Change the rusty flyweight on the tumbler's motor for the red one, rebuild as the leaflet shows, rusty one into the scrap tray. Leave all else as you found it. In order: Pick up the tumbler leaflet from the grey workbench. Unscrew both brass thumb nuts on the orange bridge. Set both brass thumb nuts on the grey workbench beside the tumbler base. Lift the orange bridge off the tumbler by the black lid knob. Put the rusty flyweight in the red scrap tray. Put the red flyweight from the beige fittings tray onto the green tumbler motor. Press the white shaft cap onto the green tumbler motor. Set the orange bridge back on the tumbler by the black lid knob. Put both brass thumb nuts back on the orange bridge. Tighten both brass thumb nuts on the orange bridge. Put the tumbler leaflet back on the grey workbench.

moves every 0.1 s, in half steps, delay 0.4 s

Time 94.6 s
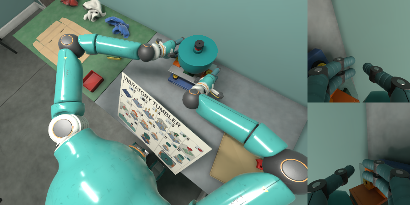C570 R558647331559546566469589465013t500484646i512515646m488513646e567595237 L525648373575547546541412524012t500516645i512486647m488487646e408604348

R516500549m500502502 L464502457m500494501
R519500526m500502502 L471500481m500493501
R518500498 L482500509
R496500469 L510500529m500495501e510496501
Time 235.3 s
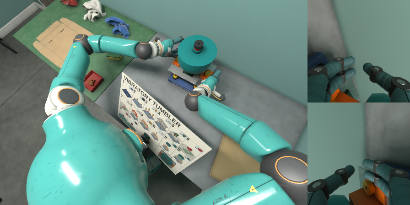C570 R560648328558547567469588465015t500484646i512515647m488517647e556578236 L521649375576547544541412523012t500516645i512485646m488488647e404623367

hold
hold
L500500500
Re509512492
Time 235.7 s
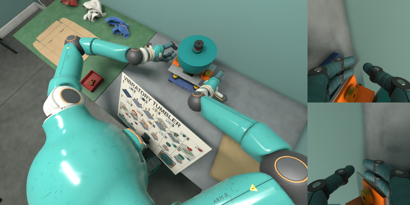C570 R563650329559547566469588465015t500484646i512515647m488517647e557580236 L512652372576547545541412524014t500516645i512485646m488484647e396623366

Re517530483
Re519542485
Re516536485
hold
R501494501
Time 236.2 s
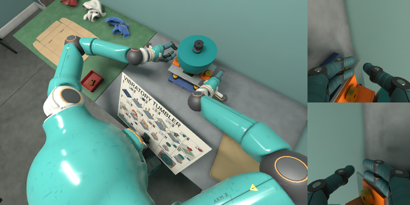C570 R563651329559547566469588465014t500484646i512515647m488516647e557582235 L512652372576547545541412524014t500516645i512485646m488485647e396623366

hold
hold
hold
R497492483499500501500t500492500i500508500m500507500 L487496501t500508500i500491500m500492500
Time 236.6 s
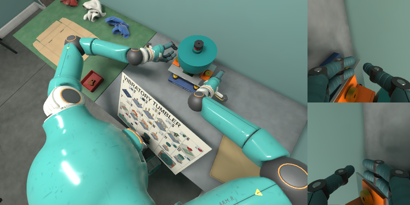C570 R563650329559547566469588465014t500484646i512515647m488516647e561588232 L512652372576547545541412524014t500516645i512485646m488485647e396623366

R494482462496500504500t500484500i500516500m500516500 L476490504t500517500i500483500m500483500
R483462442487502512500t500482500i500519500m500518500 L463480511t500521500i500478500m500479500e462454498
R469446430477502522500 L456474518i500484500
R447432431468502531500m500507499 L460464536
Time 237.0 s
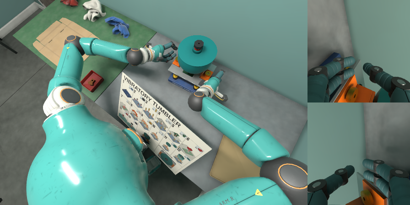C570 R563651328558547566469588465015t500484646i512515647m488516647e561588232 L512652372576547545541412524015t500517645i512485646m488485647e396623366

R432426435463502536500e475410460 L468462548
R422422445460502539500 L477466545
R416422453458502537500 L484476532
R412420457458502537500 L491486517
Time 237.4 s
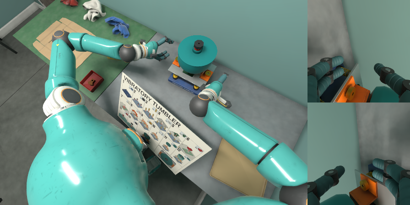C570 R558642315553561559458579455051t500465646i512534647m488533647e562579223 L503647375576547545541412524056t500537646i512464647m488464647e388614366

R409422460461502537500
R409424463464504535500
R407426464464504532500
R403428466467502529500e463464530
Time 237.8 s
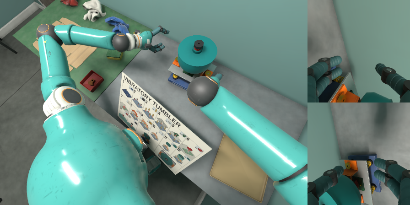C570 R541626303533587537440550437054t500464646i512535647m488535646e556563217 L499641383576547545541412524059t500539645i512462647m488463647e381603364

R402432467471502525500
R399442464480502517500
R400456463
R417490469497500503500
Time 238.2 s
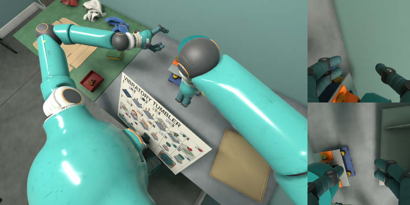C570 R520610295510599512430516430054t500464646i512535647m488535646e550555221 L499641384576547545541412524059t500539645i512462647m488463647e380602363

R440522478 L500500500
R468536490
R489534497
R500522500
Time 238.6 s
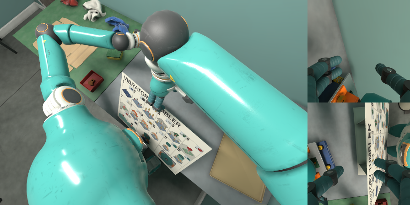C570 R499599287501600501428501430054t500464646i512535647m488535646e542547225 L499641384576547545541412524059t500539645i512462647m488463647e380602363

hold
hold
R500500500
R499502501t500505500i500495500m500496500
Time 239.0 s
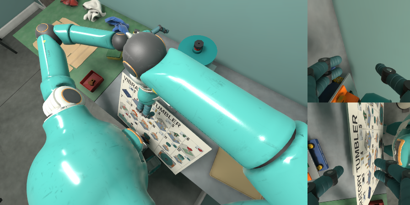C570 R492606285500600500428500430054t500464646i512535647m488535646e540547228 L499641384576547545541412524059t500539645i512462647m488463647e381602363

R496512507m500495500
R493524515500498500500t500505500i500495500e493502518
R491532520t500506500i500494500m500495500
R491536517500498500500t500506500i500494500m500495500
R493534510t500506500i500494500m500495500
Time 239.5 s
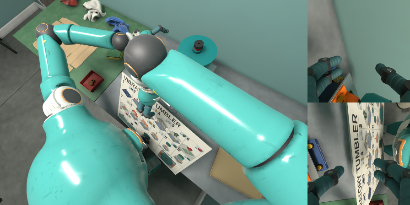C570 R492607285500600500428500430050t500466646i512533647m488534646e541547228 L499641384576547545541412524059t500539645i512462647m488463647e380602363

R497528503t500506500i500494500m500495500
R500524500500500500500t500506500i500494500m500495500
R501522499t500506500i500494500m500495500
R500514500t500506500i500494500m500495500
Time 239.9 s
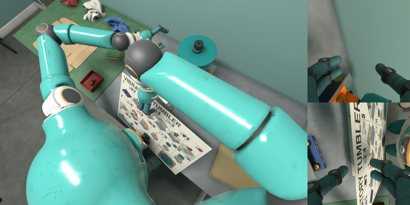C570 R490614288500600500429500429037t500473646i512527647m488528646e540549232 L499641384576547545541412524059t500539645i512462647m488463647e381602363

Rt500506500i500494500m500495500
Rt500506499i500494499m500495500
Rt500506499i500494499m500495500
Rt500505500i500494500m500495500
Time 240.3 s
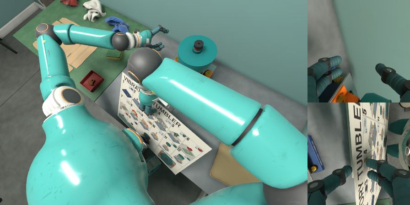C570 R490619289500600500430500429023t500481646i512520647m488522646e540551234 L499641384576547545541412524059t500539645i512462647m488463647e381602363

Rt500504500i500500499m500495500
Rt500504500i500501500m500495500
Rt500505500m500495500
Rt500499500m500499500
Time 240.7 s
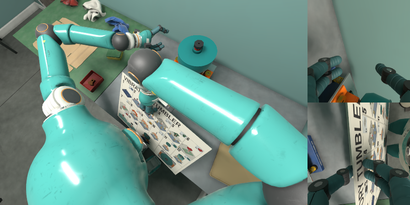C570 R490619289500600500430500429010t500488645i512514647m488516646e540551234 L499641384576547545541412524059t500539645i512462647m488463647e381602363

Rt500505497i500496498m500496498
Rt500510495i500491497m500491496
R499498499t500514493i500489496m500489495
R490490490
R479482478m500489496
R468476467
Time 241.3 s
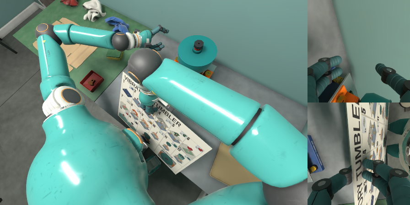C570 R490619289500600500430500429005t500491645i512513646m488512647e540551234 L499641384576547545541412524059t500539645i512462647m488463647e381602363

R463474461
R460474458
R457478458e492492497
R456480457e492494500
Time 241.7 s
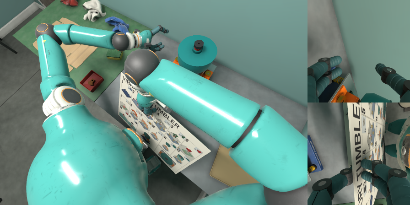C570 R488617286500600500430500429001t500493644i512511646m488511646e540549233 L499641384576547545541412524059t500539645i512462647m488463647e381602363

R460478458e493496504
R472456468i500490496e496496501
R490438484
R525446506
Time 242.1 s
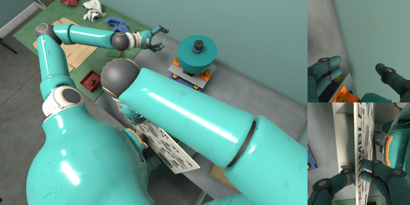C570 R479612278500600500430500429000t500494644i512511646m488510646e537546231 L499641384576547545541412524059t500539645i512462647m488463647e381602363

R552468522
R552504525
R535532516
R517542509
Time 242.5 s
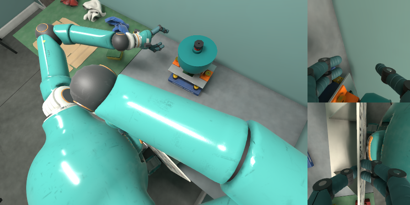C570 R473603271500600500430500429000t500494644i512510646m488510646e536544230 L499641384576547545541412524059t500539645i512462647m488463647e380602363

R507538504
R507532507500498500500
R515528513
R526522527
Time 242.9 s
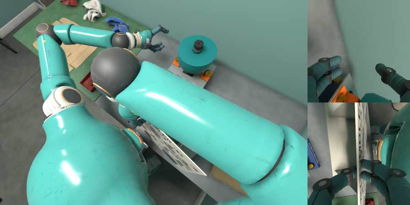C570 R483603275500600499429499429000t500494644i512510645m488510646e541548229 L499641384576547545541412524059t500539645i512462647m488463647e381602363

R537516539i500493498m500489495
R543520542
R543522542
R543526542
